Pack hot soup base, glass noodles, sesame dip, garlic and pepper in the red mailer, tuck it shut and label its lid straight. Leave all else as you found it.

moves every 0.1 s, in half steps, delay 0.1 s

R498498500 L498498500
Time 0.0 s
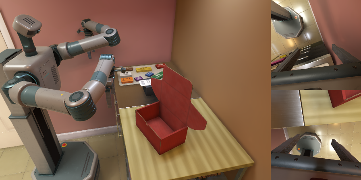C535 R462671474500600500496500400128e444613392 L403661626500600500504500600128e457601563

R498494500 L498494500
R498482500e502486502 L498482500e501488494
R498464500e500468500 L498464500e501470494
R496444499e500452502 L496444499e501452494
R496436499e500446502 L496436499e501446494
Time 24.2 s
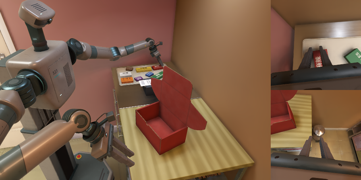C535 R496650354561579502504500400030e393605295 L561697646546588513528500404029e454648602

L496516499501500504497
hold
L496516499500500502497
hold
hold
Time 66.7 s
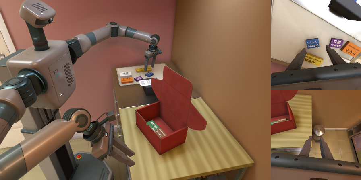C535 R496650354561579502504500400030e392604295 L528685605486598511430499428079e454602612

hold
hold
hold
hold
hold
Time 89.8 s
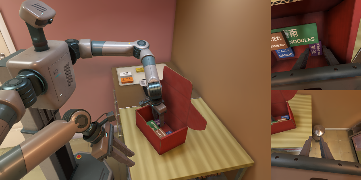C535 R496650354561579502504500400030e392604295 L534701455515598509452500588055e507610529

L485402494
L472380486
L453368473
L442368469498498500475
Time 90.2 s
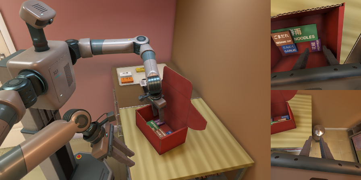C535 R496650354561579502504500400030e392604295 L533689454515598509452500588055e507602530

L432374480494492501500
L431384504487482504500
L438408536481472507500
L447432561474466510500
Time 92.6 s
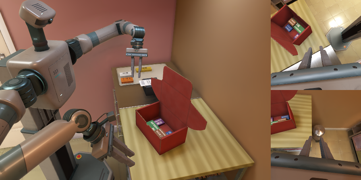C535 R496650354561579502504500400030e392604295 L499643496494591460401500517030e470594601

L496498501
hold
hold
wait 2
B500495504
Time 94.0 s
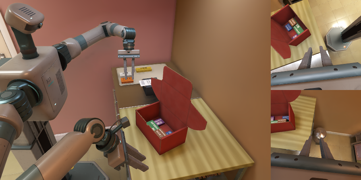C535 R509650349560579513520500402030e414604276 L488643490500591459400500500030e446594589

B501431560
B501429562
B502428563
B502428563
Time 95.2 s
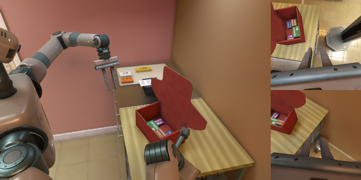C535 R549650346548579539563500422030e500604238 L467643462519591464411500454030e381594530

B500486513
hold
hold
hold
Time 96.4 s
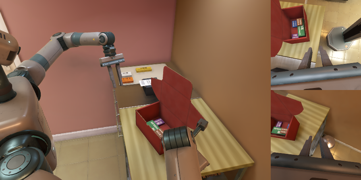C535 R554647355538584539549518414030e514603243 L477640468520591464412500452030e384594523

R528460583523566564500 L612468577e592482481
R528458583521566564500 L612468575
R528458585515568563500 L615472573
R530458585511568562500 L617480572
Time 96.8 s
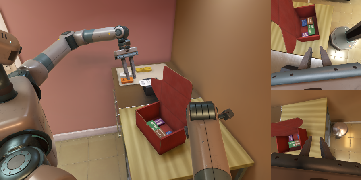C535 R560641368521590539504539408030e525600259 L496636481519591464412499452030e398591521

R532464584507570562500 L620492566
R537468582503570563500e541476619 L619502558502498500500
R543478577499570563500e537476625 L603508543
R549488570495570560500 L581508530
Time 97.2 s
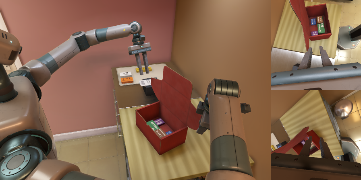C535 R566636382503593538455535418030e533596277 L515635491519591463412499452030e416591515

R553498564492568557500 L548506517
R552504558490564553500
R544506547492552543500
R532506533493538531500 L498498502
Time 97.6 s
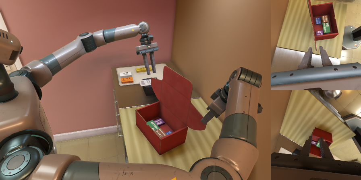C535 R575635393485592536420510441030e537594297 L524636494519591464413499451030e427590509

R517502519495522518500
hold
hold
R498498498500502498500
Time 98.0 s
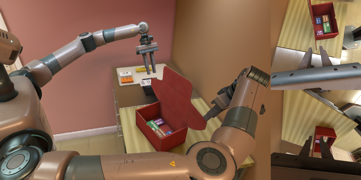C535 R578636396479591536413499451030e538593308 L524636494519591464413499451030e427590509

hold
hold
hold
R493516507 L501516494
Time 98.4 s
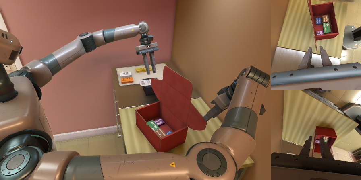C535 R578636396480591536412500452030e538593307 L524636494519591464413500451030e427590509

R488532516 L504534488500500498500
R485548522 L507550483
R485552522 L509552481
R487548518 L509550481
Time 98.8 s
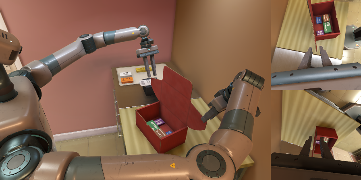C535 R577642399480591536412500452030e538596308 L525642493520591465413500451030e427593510

R488544516 L507542481
R490530511 L504530484
hold
hold
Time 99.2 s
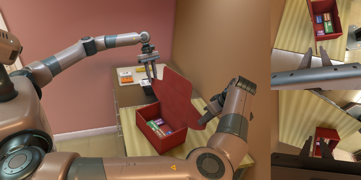C535 R576648401480591536412500452030e539600309 L527648490520591464413500451030e428597510

R496498497500500500470 L496500497500500500470
R496498497
hold
L498498500
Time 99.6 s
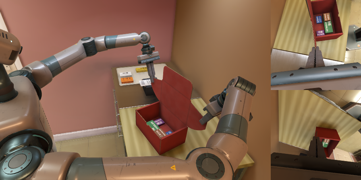C535 R575649401480591536412500452002e539600309 L527649490520591464413500451002e428597510

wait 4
R498498500
R496498501 L500498502
hold
hold
L498498500
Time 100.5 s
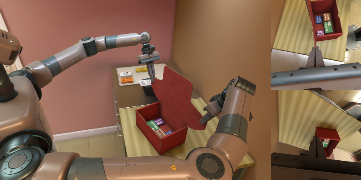C535 R575649401480591536412500452002e539600309 L527649490520591464412500452002e428597509

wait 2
R492498499500506500500 L492498497500492498500
R486498496500516500500 L487498492500482500500e482496510
R475498490500530500500 L480498487500470500500e461490519
R467498489500540500500 L472498482500460500500e454492524
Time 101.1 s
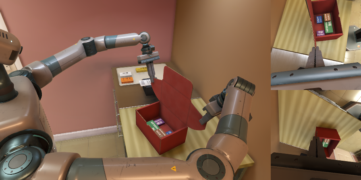C535 R575649401481591536411500455002e539600307 L526649490521591465414500449002e427597510

R461498488500544500500 L469498475500454500500e448492525
R459498490500546500500 L470498473500452500500
R458498494500548500500 L472498470500452500500
R458498496500548500500 L474498470500450500500
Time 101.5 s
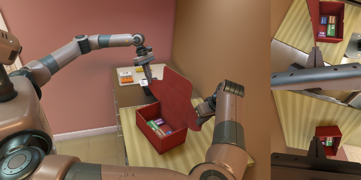C535 R570649399491591540403500477002e538600297 L522649487529591471429500430002e417595515

R460498498500548502500 L477498466500450500500
R460498500500548502500 L479498467500452500500
R461498502500548502500e497484492 L483498465500452500500
R461498506500548500500e498478500 L485498463500452500500
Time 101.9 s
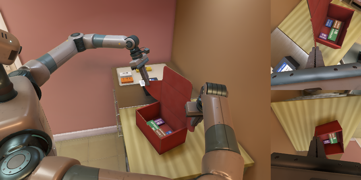C535 R564649399502591541400500505002e536598291 L518649482536591480451501413002e411593517

R460498508500548500500 L487498464500452502500e509476493
R462498511500548502500 L489498462500452502500
R462496513500548502500 L491498462500452502500
R463498515500546502500 L494498461500452500500
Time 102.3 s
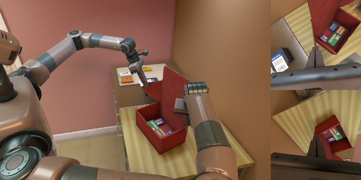C535 R558649400514591539405501533002e536595290 L516649476540591491477500403002e411589517

R465498517500548500500 L496498461500452500500
R467498519500548500500 L498498461500452500500
R467498521500548502500 L501498462498452500500
R468498524500548502500 L503498462500452500500e557478468
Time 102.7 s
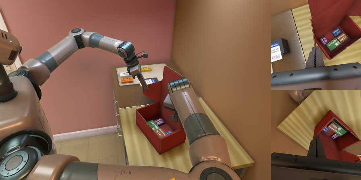C535 R552649403524591534418500557002e537592295 L516649470541591502505500400002e415586514

R470498526500548502500 L506498460500452500500e560476464
R472498526500548500500 L508498461500452500500
R470502526503548496500 L508502461501452496500
R470508524505544491500 L503508462503456490500
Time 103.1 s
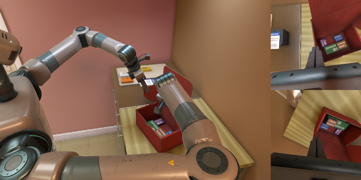C535 R548649407532591526437500578002e537590305 L517649464539591514532500405002e424582509

R468518512513532482500 L493518467509468479500
R468528497516516472500 L482528473514482470500
R467538487521506465500e505532497 L473538478519494464500
R468542483522502463500 L470542482522500463500
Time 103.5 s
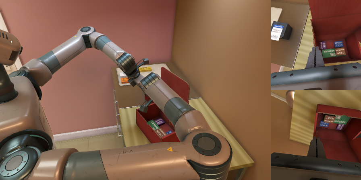C535 R543651410545586523454500589002e538590313 L517651459544586526551500414002e431582505

R472546484522500461500 L472546484522500461500
R476546486522500461500 L476546486522500463500e523562497
R479542489519500464500 L480544487519500464500e528564490
R481536491516500470500 L483538490516500470500e526558490
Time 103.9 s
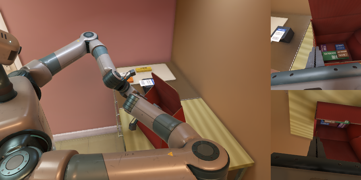C535 R539659407564570533454499589002e539598313 L512658457562570536551499414002e433590505

R485526494511500479500 L487528490511500479500
R488516496508500487500 L491518493508500487500
R492508499
L494504497502500498520
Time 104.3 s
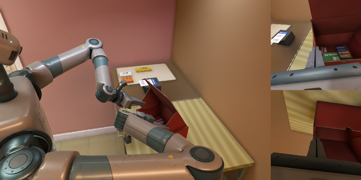C535 R537664406573556538454499589002e539607316 L511664455572556541551498414002e437599504

hold
hold
hold
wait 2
L481484491494500511500
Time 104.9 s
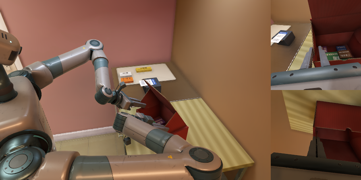C535 R537664406574555539455498589002e539608316 L510665455572555542551498414022e437600503

L466472485487500520500
L449460491478502527500
L440460508470502528500e412444552
L442462540462506523500e360456573
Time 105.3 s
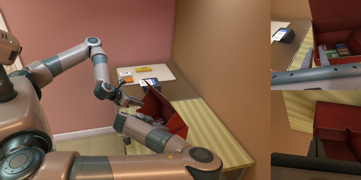C535 R537664406574555539455498589002e539608316 L506661454567563538551498414022e435595505

L450464564459510516540e324472582
L471456575464520513540e318480573
L494438570475530508540e341478552
L516424555487540504516e383468527
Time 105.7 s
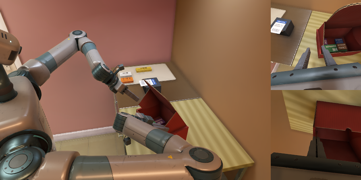C535 R537664406574555539455498589002e539608316 L498656462560577520548486413060e410589517

L532416541498546502500e426468511
L542416532504548501500e455468504
L544416529508548501500
R498500498 L543420524508548501500
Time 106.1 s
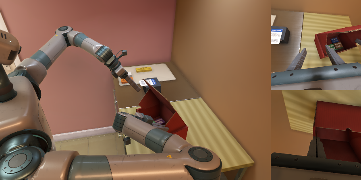C535 R536664406574555539454499589002e539608316 L502643470561579502526483405076e394583520

L544422520508548501500
L545430511508548499500
L544436500510548499500
L546446488510548499500
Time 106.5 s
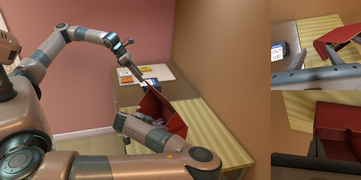C535 R536664406574555539454498589002e539608316 L509631474559580489500487401076e394580520

L548454477510550501500
L548464464508550501500
L549470453508548501500e576492475
L551480441508548499500e583494470
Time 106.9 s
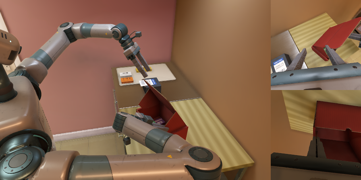C535 R536664406574555539454499589002e539608316 L517623472554581478473492404076e402578517

L552486431508548499500
L554492423508548499500
L552496419508548501500
L552500417508548501500
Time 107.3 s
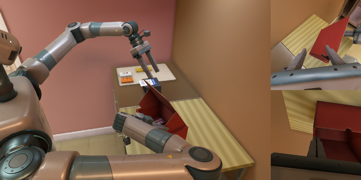C535 R536664406574555539454499589002e539608316 L526621462546583468448495415076e415577512

L553500415508548501500
L553500415508548499500
L553500413508546499500
L556502407508542501500
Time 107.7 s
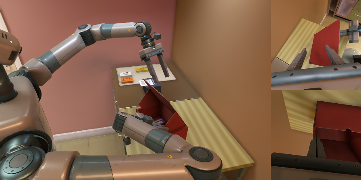C535 R536664406574555539454499589002e539608316 L535621449535585460427498432076e432578503

L559502401506538501500
L552504408504526501500e587500418
L539504423
L523502453
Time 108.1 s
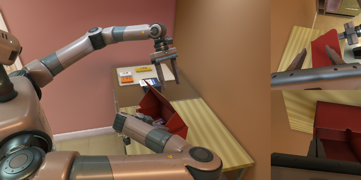C535 R537664406574555539454499589002e539608316 L545622433525586456413500450076e448579490

L509500477
L501498494500500498500
hold
hold
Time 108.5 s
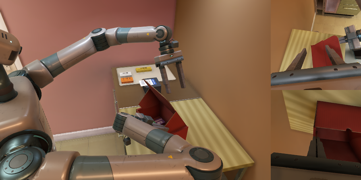C535 R537664406574555539454499589002e539608316 L548622427524587456412500452076e452578486

L487506494
L476514486
L466522483
L462524482
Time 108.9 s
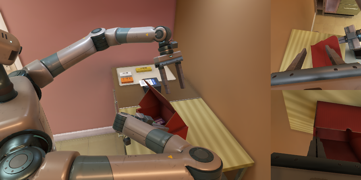C535 R537664406574555539454499589002e539608316 L547623427525587456412501452076e451579487

L464528483
L466532481
L470538484
L474542486
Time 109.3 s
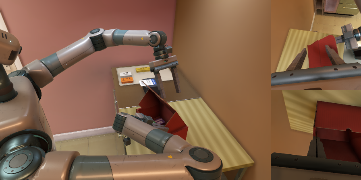C535 R537664406574555539454499589002e539608316 L541627424525586456413501452076e448580490

L476548486
L479550489
L481550489
L485550492
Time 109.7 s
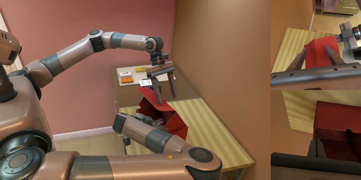C535 R536665406574555539454499589002e539608316 L537634422525586456413500452076e447583493

L493550495
L502550500
L511548508
L519544511
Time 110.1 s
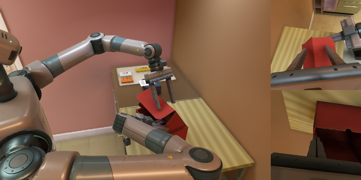C535 R536665406574555539454498589002e539608316 L537641421525586456412500452076e446587494

L524540514
L526534516
L520524513
L509512507
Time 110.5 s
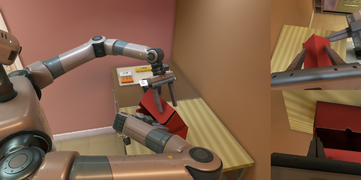C535 R537664406573556539454498589002e539608316 L540647423524586456412500452077e448591493

L492496497e500490498
L479480489e493480503
L472466486
L470456486
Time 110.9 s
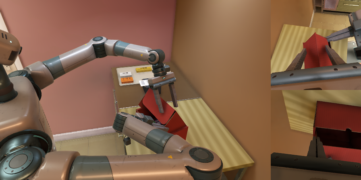C535 R537664406573556539454498589002e539608316 L540648423524586456412500452077e448591493

L475452488
L481452491
L489466492
hold
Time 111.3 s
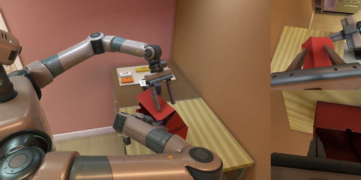C535 R537664406573556539454498589002e539608316 L536641421525586456412501452076e446586494

L496492497
hold
hold
hold
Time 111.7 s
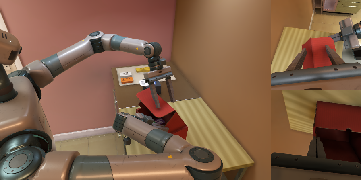C535 R537664406573556539454498589002e539608316 L536639421525587456412501452076e446585494

R498498500500500500520
hold
hold
hold
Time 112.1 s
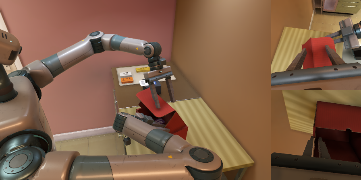C535 R537664406573556539454499589022e539608316 L536639421525587456412501452076e446585494

R489490494497500506500
R473478488492502515500
R468466473490500527500
R472460458490500539500e500446431
